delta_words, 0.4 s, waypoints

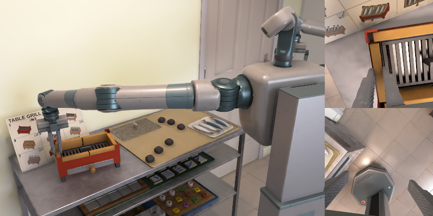R 661 503 1597, 0 100 0, 93 0 -36, 128. L -496 755 1250, 0 100 0, 91 0 42, 17. Base. Camera 873, 0 40 92, 100 1 0

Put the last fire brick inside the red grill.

R right 0 tipaway 0 L right 0 tipaway 1 open 10 B500500500
